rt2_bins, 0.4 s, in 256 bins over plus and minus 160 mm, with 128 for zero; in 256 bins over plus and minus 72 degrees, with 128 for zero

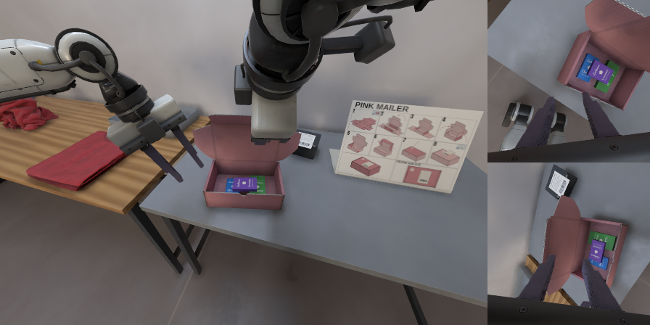R 462 -35 1076, 68 0 -74, -74 3 -68, 50. L 459 139 959, 10 -31 -94, 52 -79 32, 51. Base. Head 0 40. Camera 155 0 1237, 77 0 -64, 0 -100 0

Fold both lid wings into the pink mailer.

0 127 81 108 134 159 131 155 147 138 157 136 141 170 154 128 128 128 128 128
